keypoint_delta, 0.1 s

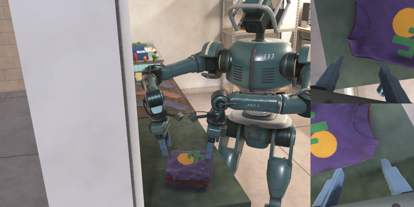R 14 588 1114, 18 98 -1, -23 3 -97, 62. L 172 589 1077, -17 98 7, 21 -4 98, 59. Base. Camera 1555, -2 34 94, 100 5 0

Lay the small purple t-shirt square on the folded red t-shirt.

R502482521505500532490500463 L508481519506500533491501464 B500500500
